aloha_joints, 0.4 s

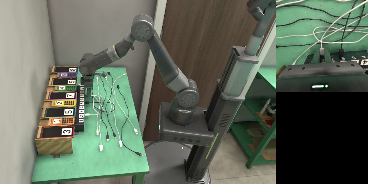R joints -1 47 78 0 55 -13, 608 -56 35, 0 0 -100, -23 97 0, 13. Torso joints 357. Camera 335 989 895, -1 -79 -61, -99 -7 11
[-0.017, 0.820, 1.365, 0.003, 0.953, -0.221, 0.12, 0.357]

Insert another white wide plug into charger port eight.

[-0.021, 0.845, 1.308, 0.015, 0.959, -0.223, 0.00, 0.357]
